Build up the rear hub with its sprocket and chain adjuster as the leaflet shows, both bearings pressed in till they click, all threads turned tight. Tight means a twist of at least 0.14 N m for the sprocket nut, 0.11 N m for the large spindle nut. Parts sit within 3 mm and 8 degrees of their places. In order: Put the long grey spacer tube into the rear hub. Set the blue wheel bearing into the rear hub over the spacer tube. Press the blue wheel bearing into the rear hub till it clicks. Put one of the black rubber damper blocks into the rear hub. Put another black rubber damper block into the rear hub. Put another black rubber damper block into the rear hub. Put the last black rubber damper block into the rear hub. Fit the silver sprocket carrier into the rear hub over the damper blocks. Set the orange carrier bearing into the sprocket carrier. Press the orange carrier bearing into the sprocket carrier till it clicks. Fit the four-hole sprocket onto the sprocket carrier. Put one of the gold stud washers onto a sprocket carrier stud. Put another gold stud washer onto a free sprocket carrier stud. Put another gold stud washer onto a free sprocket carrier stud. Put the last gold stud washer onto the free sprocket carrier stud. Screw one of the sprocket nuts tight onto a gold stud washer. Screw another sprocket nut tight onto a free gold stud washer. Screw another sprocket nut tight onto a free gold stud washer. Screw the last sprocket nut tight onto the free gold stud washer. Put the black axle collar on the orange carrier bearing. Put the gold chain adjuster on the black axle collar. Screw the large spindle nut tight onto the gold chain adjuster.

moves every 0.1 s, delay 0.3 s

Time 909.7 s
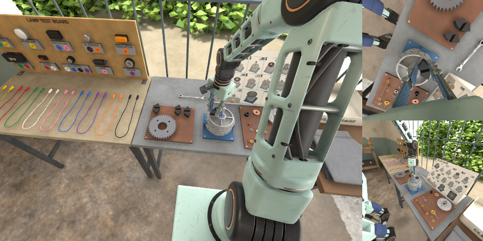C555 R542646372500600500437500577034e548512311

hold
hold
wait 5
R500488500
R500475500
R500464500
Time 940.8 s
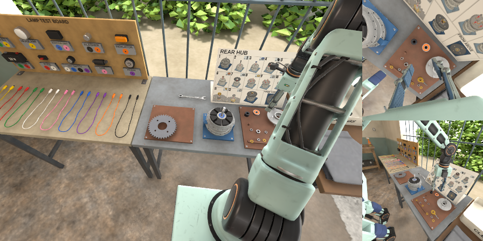C555 R617644379499600499558501582061e571526319

R519517501501498499500
R508509501
hold
hold
R500499500
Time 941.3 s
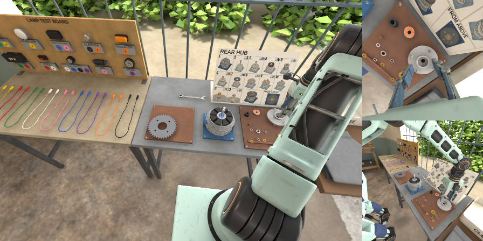C555 R636656380499600500551500586061e586542322

hold
hold
hold
R500510499
R500519499
R500522499
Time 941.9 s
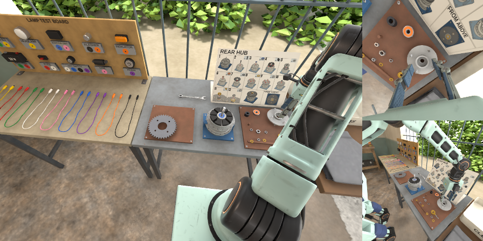C555 R636656380500600500551500586061e586541322

R500517500
R500509500500499500500
hold
R500500500500500500500
R500500500500500500482
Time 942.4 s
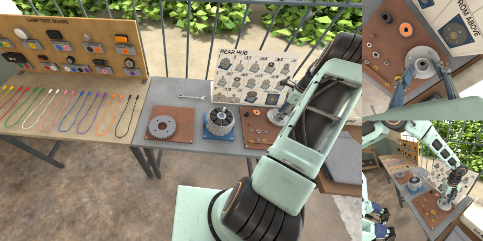C555 R636664379500600500551500586061e587545324

hold
hold
hold
hold
hold
R498488500500501500495e494492500
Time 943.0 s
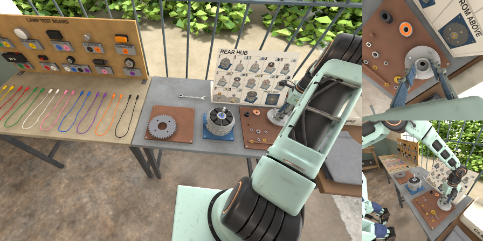C555 R636665379500600500551500586047e588546324

R495475499500502500500e489483497
R484463498500503500500
R471457496500504500500
R458456495500505500500
R451459493499506500500
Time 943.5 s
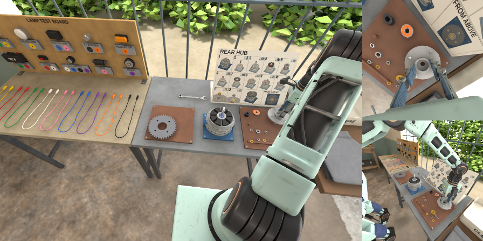C555 R635658379500600500552500585047e583539322

R447464492499506500500
R444467492499507501500
R443470491499507501500
R442473492499507501500
R441475492499508501500
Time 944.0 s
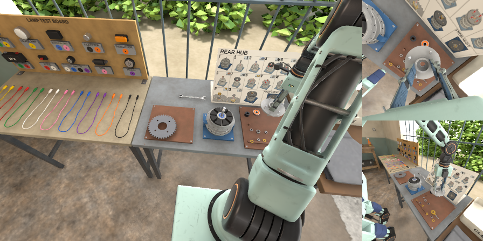C555 R610637376501600501561499579047e565518313

R440477491499508501500
R439481491499507501500
R440485491499506500500
R443491492499505500500
R450497493500504501500
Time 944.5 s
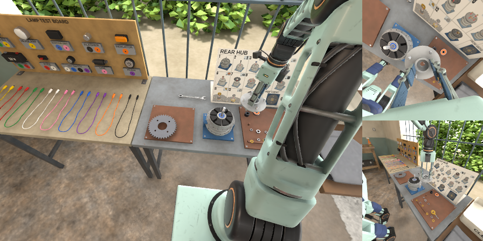C555 R579623372500600501572499570047e548506301

R466506496500503501500
R481511498
R493508499
hold
R500499500
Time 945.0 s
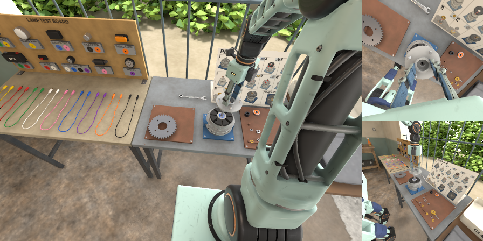C555 R554622368501600500577499564047e541503296

hold
hold
hold
hold
R500505499
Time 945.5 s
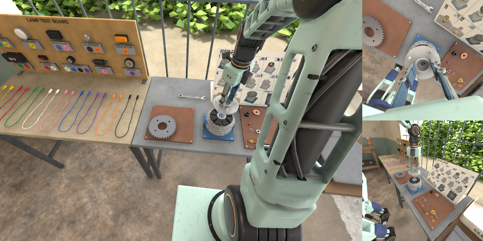C555 R553624368500600500577500564047e541503296

R501511499500501500500
R501514500e497504509
R500514500
R499518500
R500521500
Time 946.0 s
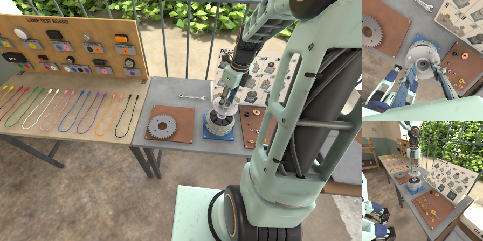C555 R553628368500600500578500563047e540504299

R500520500
R500516500
R500509499
hold
hold
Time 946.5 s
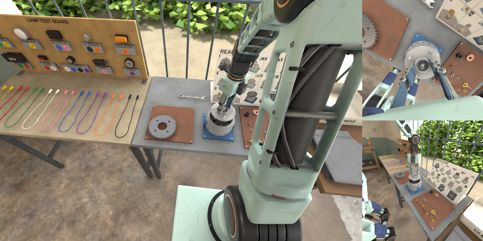C555 R553638368500600500578500563047e540508305

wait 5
R500500499
R500502499500499500500
R500504499
R500505500
R500505500
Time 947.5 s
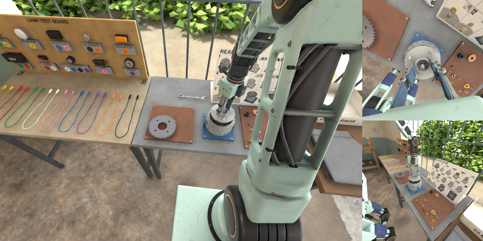C555 R553640368500600500577500564047e540508305

R500505500
R500505499
R500504500
R500503500
hold
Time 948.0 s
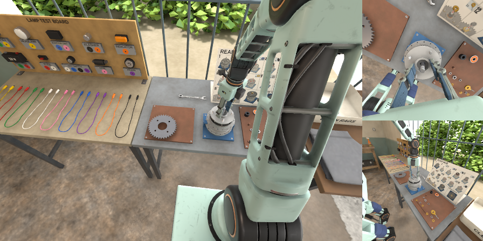C555 R553643368500600500577500564047e540509307

R500499500
hold
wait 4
R500500500500500500510
hold
hold
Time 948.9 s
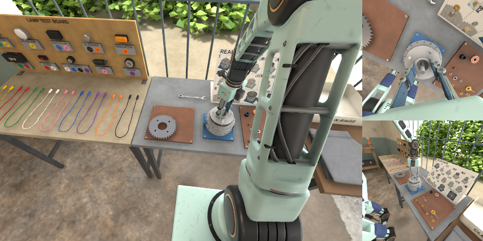C555 R553644368500600500577500564047e541509308

hold
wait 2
R500487500
R500473500
R501462500
R506460501500500500494
